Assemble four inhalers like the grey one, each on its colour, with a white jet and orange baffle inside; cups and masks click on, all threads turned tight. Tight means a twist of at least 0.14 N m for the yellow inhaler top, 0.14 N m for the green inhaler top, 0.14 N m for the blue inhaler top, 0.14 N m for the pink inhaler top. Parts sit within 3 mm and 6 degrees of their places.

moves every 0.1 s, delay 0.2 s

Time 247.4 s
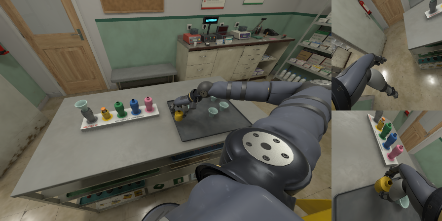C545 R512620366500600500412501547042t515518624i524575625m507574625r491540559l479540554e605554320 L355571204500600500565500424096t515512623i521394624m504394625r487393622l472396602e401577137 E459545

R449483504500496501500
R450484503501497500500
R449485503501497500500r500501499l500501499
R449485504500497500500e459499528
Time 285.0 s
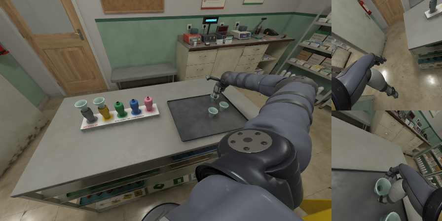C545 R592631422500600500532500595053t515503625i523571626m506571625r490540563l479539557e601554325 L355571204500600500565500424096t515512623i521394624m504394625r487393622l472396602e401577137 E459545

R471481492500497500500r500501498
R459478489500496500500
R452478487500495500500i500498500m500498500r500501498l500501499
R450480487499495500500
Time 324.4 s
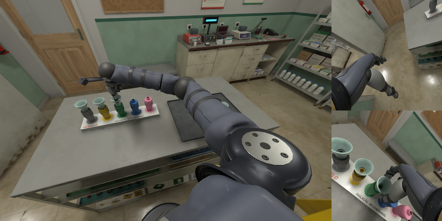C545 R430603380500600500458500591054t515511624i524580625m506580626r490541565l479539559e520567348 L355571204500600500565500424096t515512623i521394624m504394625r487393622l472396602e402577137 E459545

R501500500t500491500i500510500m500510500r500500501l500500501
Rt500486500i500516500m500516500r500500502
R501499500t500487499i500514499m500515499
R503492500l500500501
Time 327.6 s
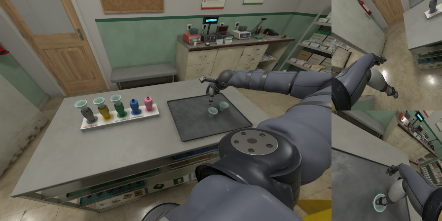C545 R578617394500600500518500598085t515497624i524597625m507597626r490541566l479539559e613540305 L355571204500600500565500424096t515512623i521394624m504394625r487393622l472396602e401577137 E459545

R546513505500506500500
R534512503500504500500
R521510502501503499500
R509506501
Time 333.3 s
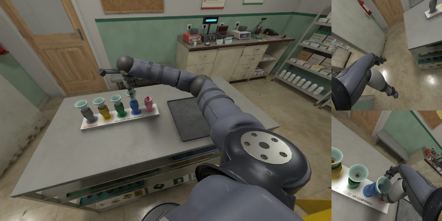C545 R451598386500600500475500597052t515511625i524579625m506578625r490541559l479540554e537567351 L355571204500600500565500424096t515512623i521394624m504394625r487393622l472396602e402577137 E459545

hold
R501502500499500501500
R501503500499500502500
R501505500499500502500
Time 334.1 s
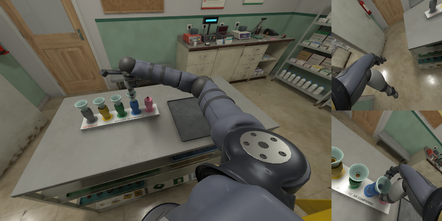C545 R451599386497600499474501597052t515511625i523579626m506578626r490541559l478540553e538568351 L355571204500600500565500424096t515512623i521394624m504394625r487393622l472396602e401577137 E459545

R500507500
R501504500
R501502500
R500501500
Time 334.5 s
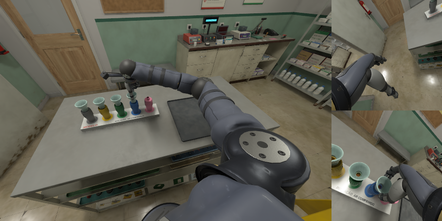C545 R452603386498600498474501597051t515512625i523578626m506578626r490541559l478540553e539569350 L355571204500600500565500424096t515512623i521394624m504394625r487393622l472396602e402577137 E459545

hold
hold
hold
Rt500503500i500499500m500499500
R500499500t499500500i500499500m500499500
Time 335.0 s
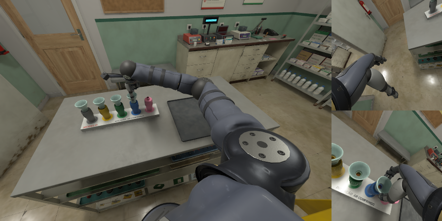C545 R452603386498600498474501597052t515511625i523579626m506578626r490541559l478540553e538570350 L355571204500600500565500424096t515512623i521394624m504394625r487393622l472396602e402577137 E459545

Rt500498500i500502500m500502500
R500498499t500497500i500503500m500503500
R501493497501500499500t500496500i500505500m500505500
R501488494502500498500t500493500i500509500m500510500r500500502l500500502
R503488486501500498500t500490500i500512500m500513500r500499504l500500503
R505490478t500493500r500499505l500500503
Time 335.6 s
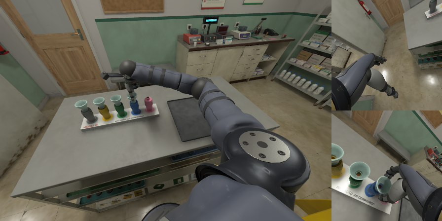C545 R452601385498600499474500597059t515508625i523582626m506582626r490541559l478540553e538568350 L355571204500600500565500424096t515512623i521394624m504394625r487393622l472396602e402577137 E459545

R507497476r500499504
R507505478l500500502
R505513486r500500502
R501518495
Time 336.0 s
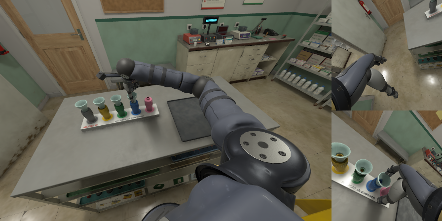C545 R454598377500600500474500597079t515500625i523593626m507593626r490540564l478540557e541569351 L355571204500600500565500424096t515512623i521394624m504394625r487393622l472396602e402577137 E459545

R500520500l501500501
R499518500e502505499
R500517500e502504499
R500516500l500499501e502505499
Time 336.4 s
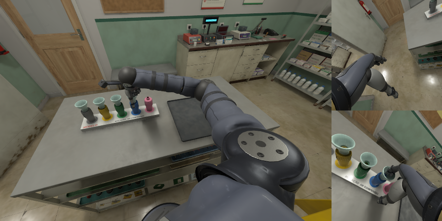C545 R455606374500600500474500597079t515500625i523593626m507593626r490540566l478540558e542572350 L355571204500600500565500424096t515512623i521394624m504394625r487393622l472396602e402577137 E459545

R501520500m499500500
R501523501i502500500
R501524502
R501525502
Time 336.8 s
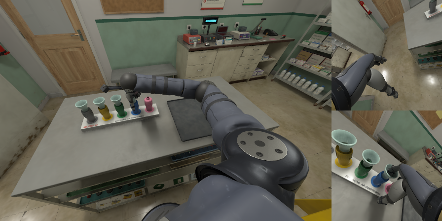C545 R454609375497600504474496597079t515500625i522594625m507594626r490540566l478539559e542573351 L355571204500600500565500424096t515512623i521394624m504394625r487393622l472396602e401577138 E459545

Ri503499501m498499500l501500500
R501523503i504498501
R500514503m497499501
R501506501m496500502
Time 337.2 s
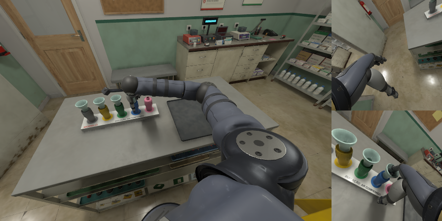C545 R454610375497600505474494596078t515500625i521593625m508593624r490540566l479539559e543574351 L355571204500600500565500424096t515512623i521394624m504394625r487393622l472396602e401577138 E459545

R501494502
R500482502i506500501m495500502
R500474501i506501500
R500471501
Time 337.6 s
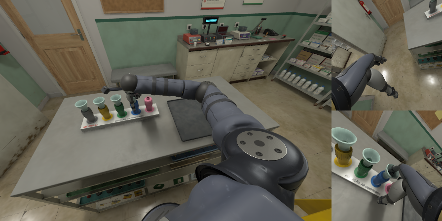C545 R455608374499600501474498597078t515500625i522592626m508592625r490540566l479539559e542572350 L355571204500600500565500424096t515512623i521394624m504394625r487393622l472396602e401577137 E459545

R500479505i499500499m501501499 L501500499
R497487513i497500500m502501500 L500500500
R494496521m502500500e493493501
R492501525m501500500
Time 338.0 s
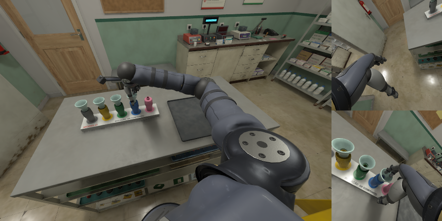C545 R454598377500600500474500597079t515500625i526593625m505594626r490540566l479539559e540568351 L355571204500600500565500424096t515512623i521394624m504394625r487393622l472396602e401577137 E459545

R495504520i499500500
R497507511
R499505504
R500502501
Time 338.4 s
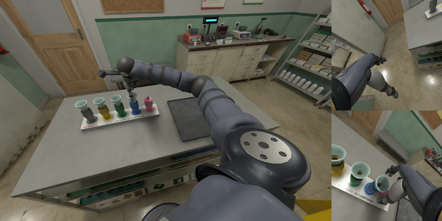C545 R452599385500600499474501597079t515500625i524593626m506593626r490540566l479539559e537568351 L355571204500600500565500424096t515512623i521394624m504394625r487393622l472396602e402577137 E459545

hold
hold
R500504500t500502500i500497500m501496500
R500508500t500503500i500496500m501495500
R500509500i500496500
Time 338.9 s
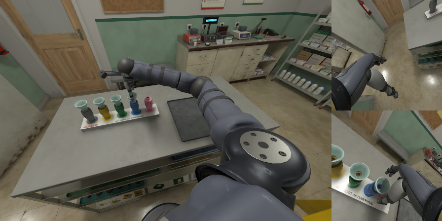C545 R452600386500600500474500597079t515500625i524593626m506593626r490540566l479539559e537568351 L355571204500600500565500424096t515512623i521394624m504394625r487393622l472396602e401577137 E459545

R500506500t500503500i500496500m500495500
R500503500t500503500i500496500m500495500
Ri500496500m500495500
Rt500503500i500496500m500495500
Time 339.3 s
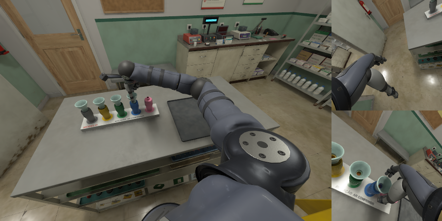C545 R452603386500600500474500597068t515504625i524587626m507586626r490540566l479539559e538570350 L355571204500600500565500424096t515512623i521394624m504394625r487393622l472396602e401577137 E459545

Rt500503500i500496500m500495500
Ri500496500m500495500
Rt500503500i500495500m500494500
Rt500503500i500495500m500500499
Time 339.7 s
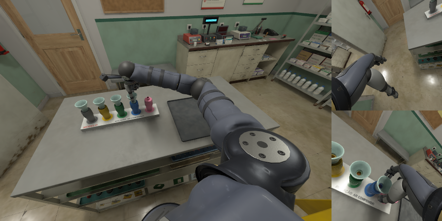C545 R452603386500600500474500597059t515507625i524582626m507581626r490540566l479539559e538570350 L355571204500600500565500424096t515512623i521394624m504394625r487393622l472396602e401577137 E459545

R500498499t500503500i500495500
R500497499t500503500i500500499
Rt500504500i500501500
hold
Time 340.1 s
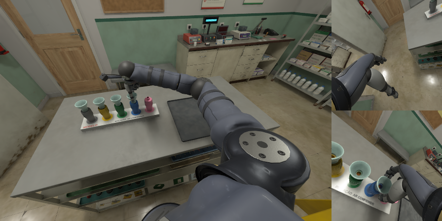C545 R452603385500600500474500597056t515510625i524580626m507581625r490540566l479539559e538569350 L355571204500600500565500424096t515512623i521394624m504394625r487393622l472396602e402577137 E459545

Rt500504499
Rt500504500m500500501
Rt500503500i500498500m500498500
Rt500503500i500497500r500500499l500500499
Rt500501500i500499500m500499500
R500501500t500499500i500501500m500501500r500500501l500500501
Rt500497500i500503500m500503500r500500501l500500501
R503498500t500496500i500504500m500504500
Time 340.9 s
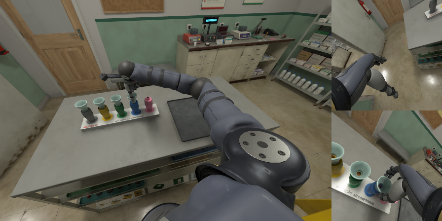C545 R452603386500600500474500597055t515512625i524582626m507582625r490540566l479539559e537569350 L355571204500600500565500424096t515512623i521394624m504394625r487393622l472396602e401577137 E459545

R512491500t500495500i500505500m500505500
R525485499500501500500t500488500i500512500m500512500
R541487499t500488500i500512500m500511500
R552493499
R557499499500501500500e555493492
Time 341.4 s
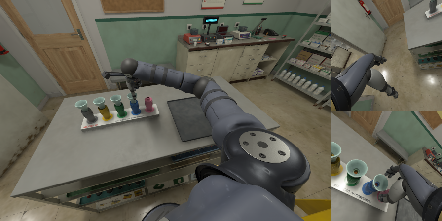C545 R459599385500600500475500597073t515504625i524591626m507591626r490540566l478539559e547568350 L355571204500600500565500424096t515512623i521394624m504394625r487393622l472396602e402577137 E459545

R558501498
R557503498 L500500500
R556505499
R557506499499501500500
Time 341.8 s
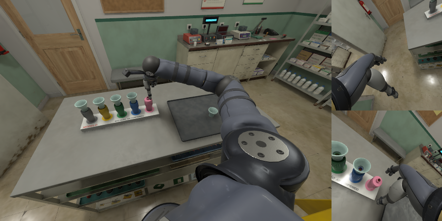C545 R486598384499600501476499597085t515497625i524597626m507596625r490540566l478539559e571565345 L355571204500600500565500424096t515512623i521394624m504394625r487393622l472396602e401577137 E459545

R557507499
R557508498500501499500
R556509498
R556510498500501500500
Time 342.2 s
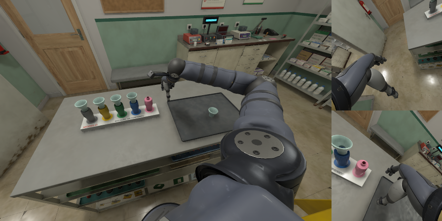C545 R510601384500600500477500597085t515497625i524597626m507596625r490540566l478539559e593558332 L355571204500600500565500424096t515512623i521394624m504394625r487393622l472396602e401577137 E459545

R556511499
R556512499
R555513499499501500500e523478463
R555513499
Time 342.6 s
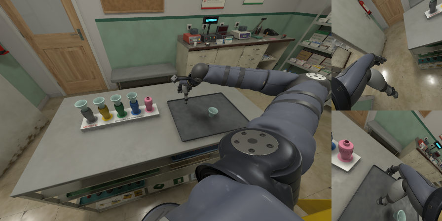C545 R531605383500600500478499597085t515497625i524597626m507596625r490540566l478539559e608546315 L355571204500600500565500424096t515512623i521394624m504394625r487393622l472396602e401577137 E459545

R555515499500501500500
R555517498
R553519498
R549521499500501500500
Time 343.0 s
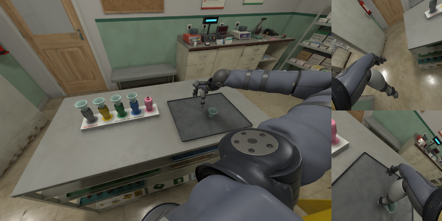C545 R555612383500600500479500598085t515497625i524597626m507596625r490540566l478539559e614538301 L355571204500600500565500424096t515512623i521394624m504394625r487393622l472396602e401577137 E459545

R542522500
R529520500
R515517500
R506510500
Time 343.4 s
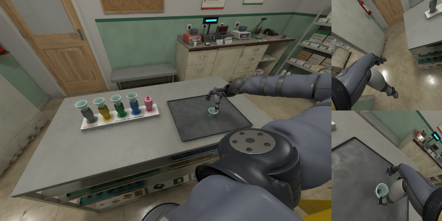C545 R575621382499600500480500598085t515497625i524597626m507596625r490540566l478539559e615535297 L355571204500600500565500424096t515512623i521394624m504394625r487393622l472396602e401577137 E459545

hold
hold
hold
hold
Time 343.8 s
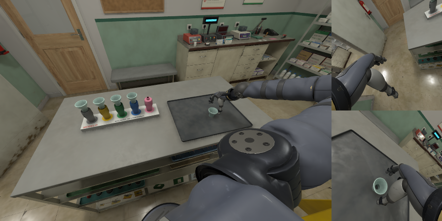C545 R577624382500600500480500598085t515497625i524597626m507596625r490540566l478539559e615535297 L355571204500600500565500424096t515512623i521394624m504394625r487393622l472396602e402577137 E459545

R499500500
R499501500t500503500i500497500m500496500
R499505499t500504500m500495500
R499510499i500497500
R499512500t500503500i500497500m500495500
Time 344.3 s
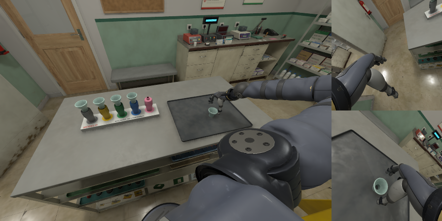C545 R577626382500600500480500598078t515500625i524594626m507593625r490540566l478539559e615535298 L355571204500600500565500424096t515512623i521394624m504394625r487393622l472396602e402577137 E459545

R500511500t500503500i500497500m500495500
R500509500t500503500i500497500m500495500
R500507500t500503500i500497500m500495500
R500504500t500503500i500497500m500495500
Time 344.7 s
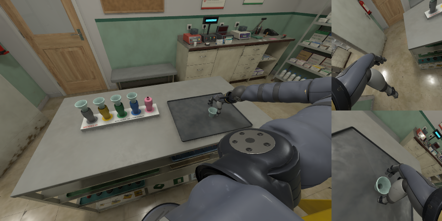C545 R577630382499600500480500598071t515503625i524591626m507587625r490540566l478539559e615537299 L355571204500600500565500424096t515512623i521394624m504394625r487393622l472396602e401577137 E459545

Rt500503500i500497500m500495500
Rt500503500i500497500m500495500
Rt500503500i500497500m500495500
Rt500503500i500497500m500495500
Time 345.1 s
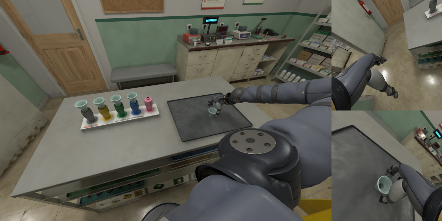C545 R577631382499600500480500598064t515506625i524588626m506582625r490540566l478539559e615538300 L355571204500600500565500424096t515512623i521394624m504394625r487393622l472396602e401577137 E459545

Rt500503500i500497500m500495500
Rt500503500i500497500m500495500
Rt500499500i500497500m500499500
Ri500496500
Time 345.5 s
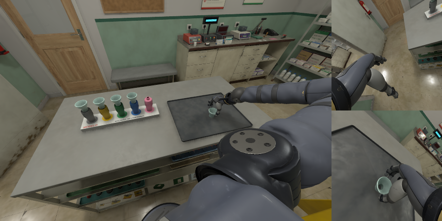C545 R577631382500600500480500598057t515508625i524583626m506577626r490540566l478539559e615538300 L355571204500600500565500424096t515512623i521394624m504394625r487393622l472396602e401577137 E459545

Ri500496500
R499498500i500496500
R492489501i500495500
R483479501500499500500i500494500
R470473502500498500500i500494500
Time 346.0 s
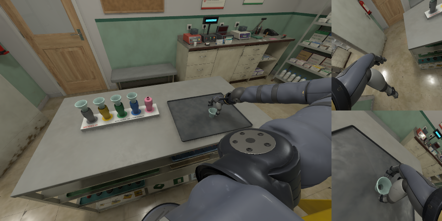C545 R575629382499600500480500598056t515507625i524578626m506577626r490540566l478539559e615537300 L355571204500600500565500424096t515512623i521394624m504394625r487393622l472396602e401577137 E459545

R459473504500497500500i500497500e498509508
R452476505500497500500t500505500i500498499m500497499r500500499
R450478505500497500500t501508500m500496499r500500497l501500497
R450480505500497500500i499497499
